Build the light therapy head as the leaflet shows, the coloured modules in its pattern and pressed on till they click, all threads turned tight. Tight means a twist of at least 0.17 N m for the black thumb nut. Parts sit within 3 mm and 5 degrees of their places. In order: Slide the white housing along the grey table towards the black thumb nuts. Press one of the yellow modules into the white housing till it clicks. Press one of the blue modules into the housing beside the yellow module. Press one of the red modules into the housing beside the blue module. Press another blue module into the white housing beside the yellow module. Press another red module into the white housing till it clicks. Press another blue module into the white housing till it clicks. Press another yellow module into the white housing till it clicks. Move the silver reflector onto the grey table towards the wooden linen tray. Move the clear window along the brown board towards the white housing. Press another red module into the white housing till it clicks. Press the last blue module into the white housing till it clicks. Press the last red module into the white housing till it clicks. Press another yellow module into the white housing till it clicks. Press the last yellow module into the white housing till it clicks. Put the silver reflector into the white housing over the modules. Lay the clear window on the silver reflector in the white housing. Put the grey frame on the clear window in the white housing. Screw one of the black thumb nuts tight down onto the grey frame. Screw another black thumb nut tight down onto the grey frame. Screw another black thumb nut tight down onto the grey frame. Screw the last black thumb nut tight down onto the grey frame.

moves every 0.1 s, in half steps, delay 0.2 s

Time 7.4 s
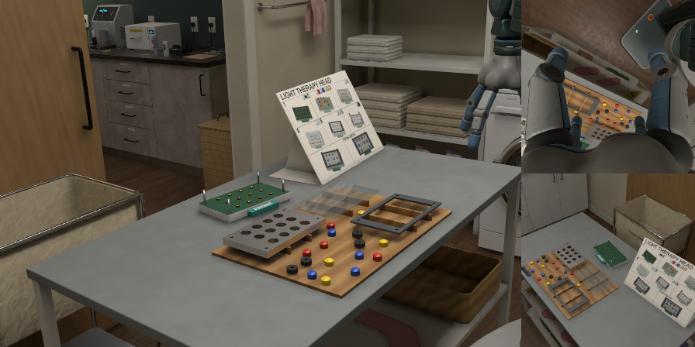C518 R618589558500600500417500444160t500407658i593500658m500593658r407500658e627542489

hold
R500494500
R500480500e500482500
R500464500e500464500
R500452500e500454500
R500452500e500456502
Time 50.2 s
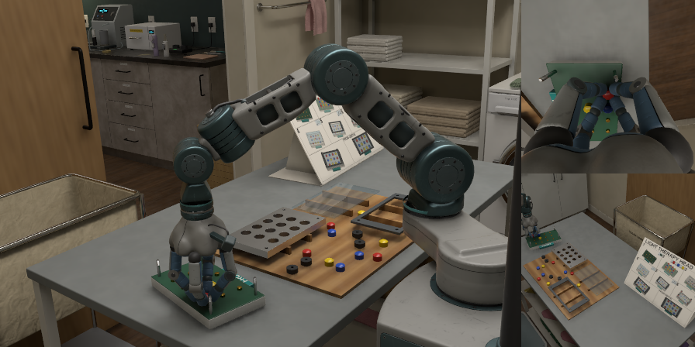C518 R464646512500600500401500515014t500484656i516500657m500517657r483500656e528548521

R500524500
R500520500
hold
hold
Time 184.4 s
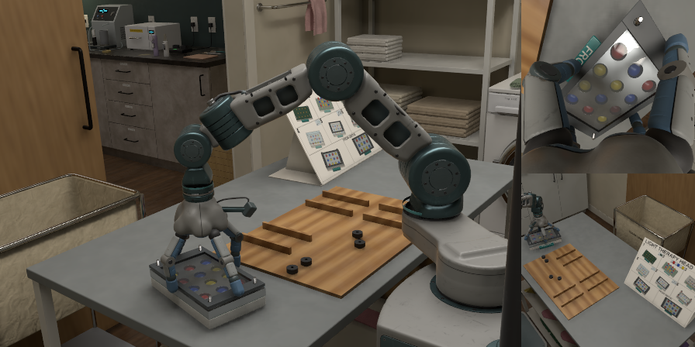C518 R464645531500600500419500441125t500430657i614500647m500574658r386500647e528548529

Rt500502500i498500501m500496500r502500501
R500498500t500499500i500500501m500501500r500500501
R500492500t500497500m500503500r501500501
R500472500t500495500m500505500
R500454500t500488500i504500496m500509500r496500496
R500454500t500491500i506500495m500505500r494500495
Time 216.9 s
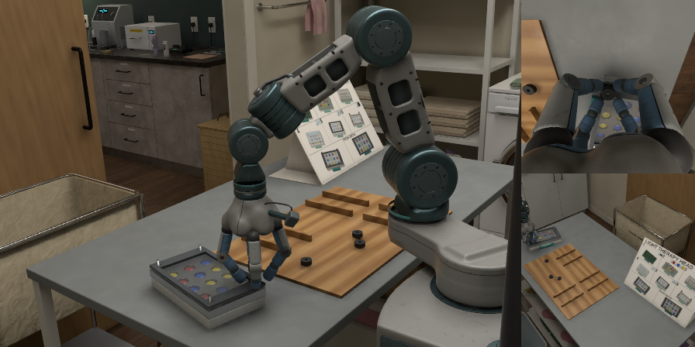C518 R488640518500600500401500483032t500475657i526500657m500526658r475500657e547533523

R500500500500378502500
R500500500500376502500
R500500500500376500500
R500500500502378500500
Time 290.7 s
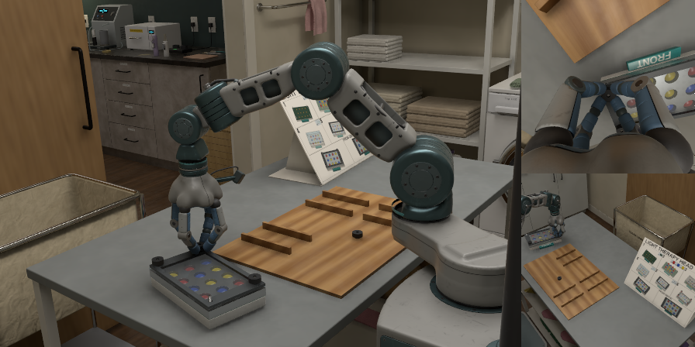C518 R459641558499600500447500415017t500482656i519500657m500519657r482500657e524549539

R500498500500616500500
R500498500500614500500
R500498500500614500500
R500498500500616500500
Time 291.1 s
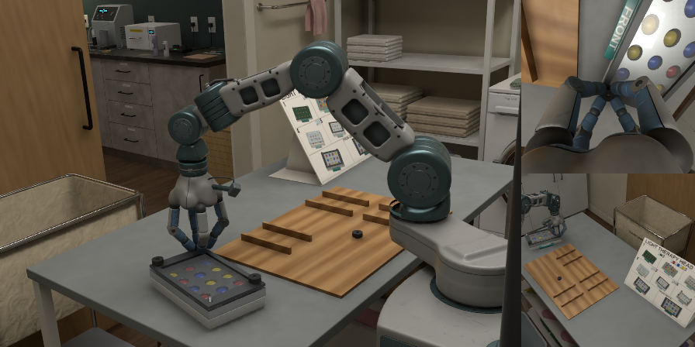C518 R459641558500600500401500483017t500482656i519500657m500518657r482500657e523548538

R500498500498616500500
R498498500498616500500
R498498500500614500500e498498498
R498498500500614500500
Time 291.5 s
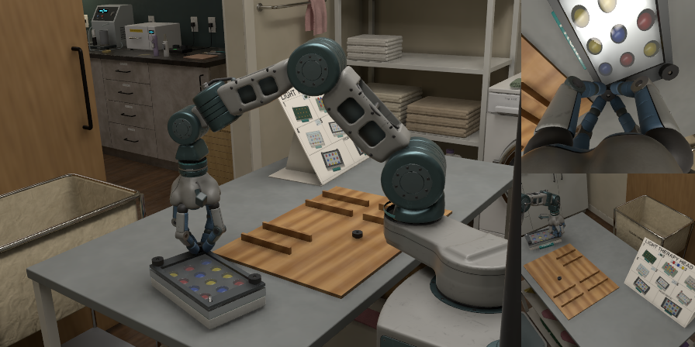C518 R459641558500600500422500562017t500482656i519500657m500518657r482500657e522547537

R500498500500616500500
R500498500500616500500
R498498500500608500500
R498498500500570502500
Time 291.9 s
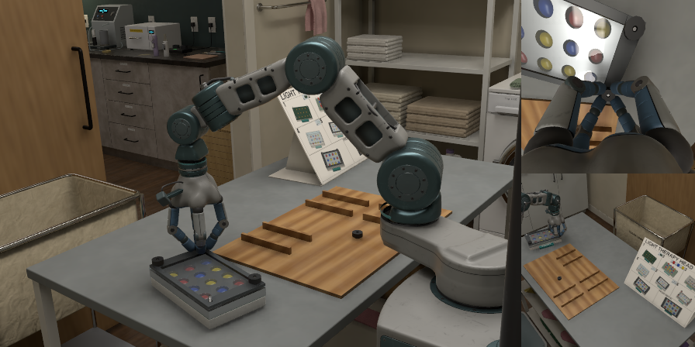C518 R459641558500600500494500600018t500482656i519500657m500519657r482500657e521546537

R498498502500528502500
R500498500500506500500
hold
hold
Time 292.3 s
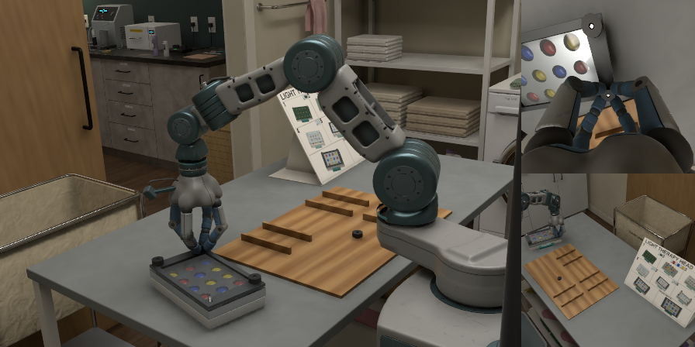C518 R459641558500600500534500594017t500482656i518500656m500518657r482500657e520545536

Rt500510495i484500491m500483491r517500491
Rt500499500i499500500m500499500r499500500
R500496500t500498500i502500500m500502500r498500500
Rt500496500i504500500m500504500r496500500
Rt500495500i506500499m500506499r494500499
R500500500t500494501i505500501r494500500
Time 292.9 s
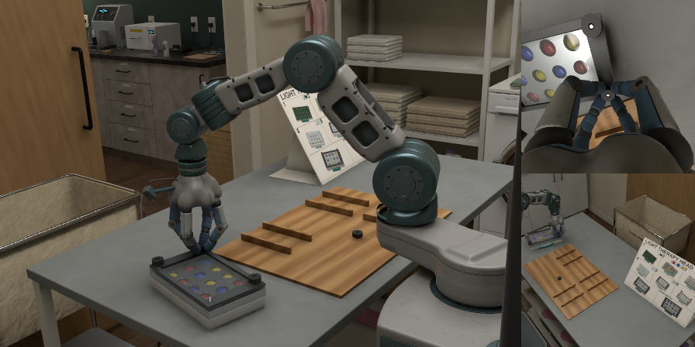C518 R459641558500600500534500594021t500480656i520500657m500520658r480500658e520545536

Rt500497501i504500501m500504500r496500500
Rt500498501
R504486501500498500500t500497500i503500500m500503500r498500500
R511462504500496500500m500502501
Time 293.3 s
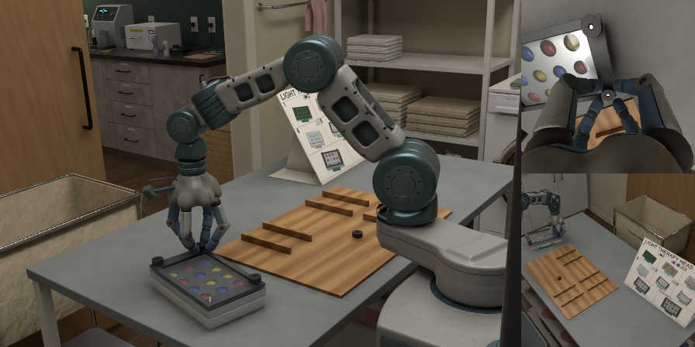C518 R459641558500600500535500594032t500474657i525500657m500526657r474500657e520545536

R538454513500494500500t500498500i502500500
R579466526500494500500
R609482537500492500500e593468516
R621492541500492500500
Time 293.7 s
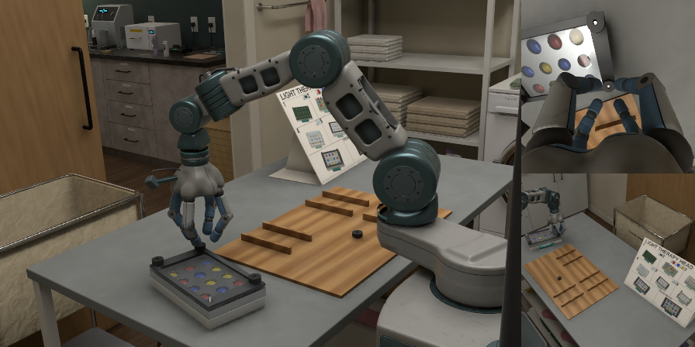C518 R462635559500600500532500595038t500472657i528500657m500528658r472500657e525542535

R621498539500494500500
R619500539498494498500
R619500539498492498500
R621500541498492498500
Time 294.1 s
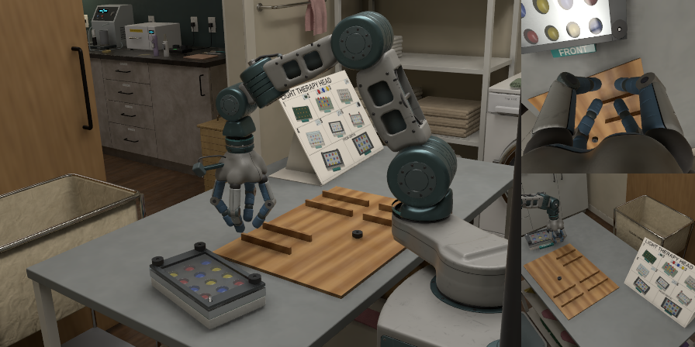C518 R486632567499600501527500596038t500471657i528500657m500528658r472500657e545535538

R619500539500494500500
R619500539500494498500
R619500539500494498500
R619500539500494498500
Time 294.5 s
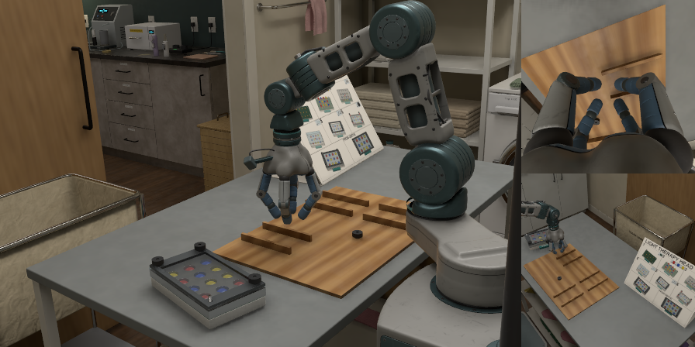C518 R511633575499600500522500598038t500471657i528500657m500528658r472500657e563532538

R611504538498494500500
R598508533498492498500
R573516525500494498500
R548522514
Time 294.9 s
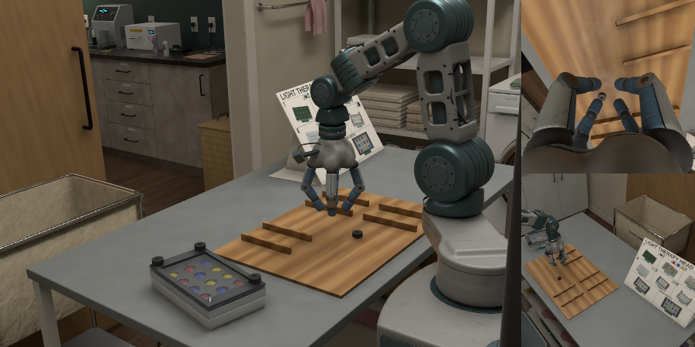C518 R536633583499600500517500599038t500471657i528500657m500528658r472500657e578531537

R527520509
hold
hold
hold
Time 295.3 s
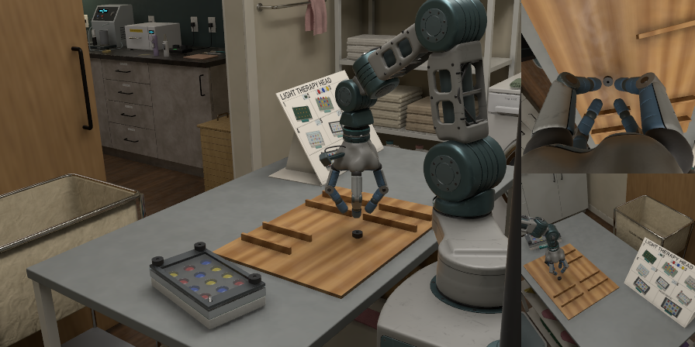C518 R548637587500600500514500599038t500471657i528500657m500528658r472500657e582531538

R500500500
R500506500
R500530500e497506520
R500554500
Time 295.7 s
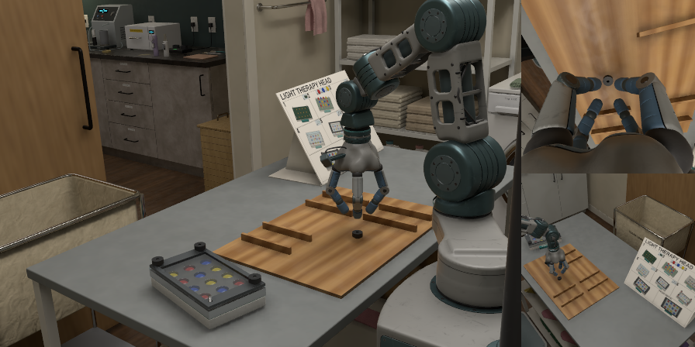C518 R548637587500600500514500599038t500471657i528500657m500528658r472500657e582531538

R500560500
R498552500
R500538498
R502526500t500504500i495500500m500494500r505500500
